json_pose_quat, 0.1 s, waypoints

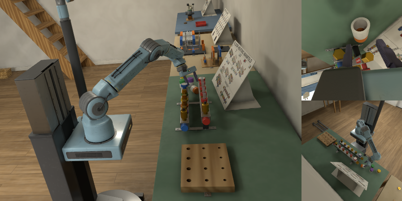R 514 451 887, 35 -38 -86, 88 44 16, 54. Base. Camera 536 -1172 1591, -15 89 -44, 99 11 -11
{"arm": {"position": [0.514, 0.451, 0.887], "rotation": [0.259, 0.525, 0.808, -0.069], "gripper": 0.054}, "base": [0.000, 0.000, 0.000]}

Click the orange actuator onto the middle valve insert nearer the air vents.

{"arm": {"position": [0.519, 0.448, 0.875], "rotation": [0.258, 0.532, 0.804, -0.066], "gripper": 0.053}, "base": [0.000, 0.001, 0.000]}
